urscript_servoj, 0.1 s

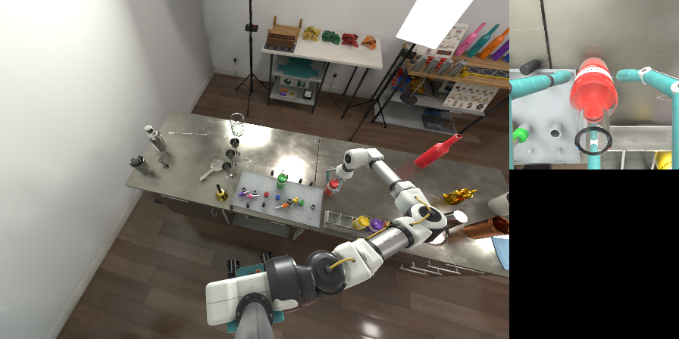R joints 80 82 -99 80 -89 71 -37, 444 -563 102, 0 0 -100, -82 -57 0, 67, tips 0 -40 199, 35 20 199, -34 20 200. Torso joints 541. Base. Camera 39 -25 1149, 49 -8 -87, -17 -98 -1
servoj([1.4032, 1.4257, -1.7325, 1.3981, -1.5470, 1.2433, -0.6389])
rq_move(158)
set_thumb([0.000, -0.040, 0.199])
set_index([0.035, 0.020, 0.199])
set_middle([-0.034, 0.020, 0.200])
set_torso([0.541])
set_base([0.000, 0.000, 0.0000])

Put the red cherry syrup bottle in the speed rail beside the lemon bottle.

servoj([1.4031, 1.4275, -1.7325, 1.4011, -1.5479, 1.2419, -0.6372])
rq_move(160)
set_thumb([0.000, -0.037, 0.199])
set_index([0.033, 0.019, 0.199])
set_middle([-0.033, 0.018, 0.200])
